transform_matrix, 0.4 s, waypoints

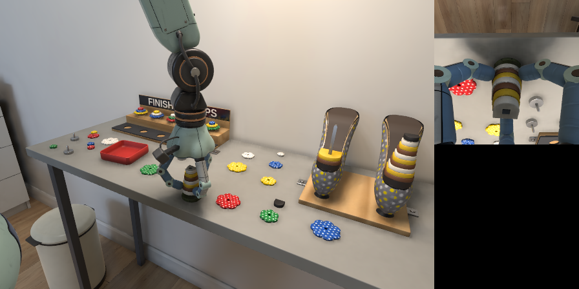R 320 -226 824, 0 1 -100, 53 85 0, 33, tips 0 -25 132, 22 12 132, -21 12 132. Base. Camera -83 -496 1136, 81 42 -40, 47 -88 2
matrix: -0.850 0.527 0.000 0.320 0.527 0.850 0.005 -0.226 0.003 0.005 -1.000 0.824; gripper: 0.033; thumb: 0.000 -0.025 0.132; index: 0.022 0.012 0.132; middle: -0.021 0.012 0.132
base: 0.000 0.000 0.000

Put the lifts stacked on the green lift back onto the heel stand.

matrix: -0.850 0.527 -0.001 0.367 0.527 0.850 0.006 -0.321 0.004 0.004 -1.000 0.939; gripper: 0.018; thumb: 0.000 -0.018 0.129; index: 0.011 0.006 0.126; middle: -0.010 0.006 0.127
